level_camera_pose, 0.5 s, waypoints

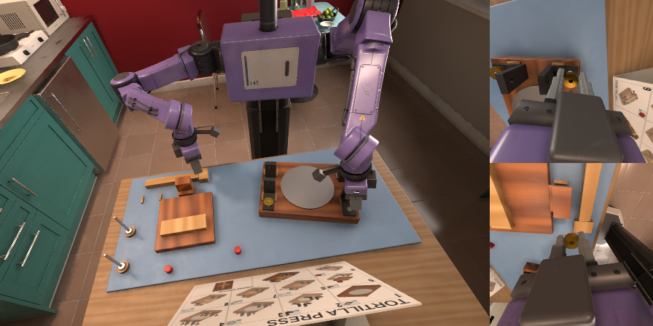R -215 595 509, 0 100 0, -38 0 93, 27. L 259 603 357, 23 97 -7, -26 0 -96, 29. Base. Camera 709, -7 76 65, 100 9 0
R446649377500600500462500593027 L565651339523597493474500404029 B500500500

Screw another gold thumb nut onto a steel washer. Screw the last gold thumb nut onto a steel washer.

R483648383501600500411501545000 L565652339523597494475500403000
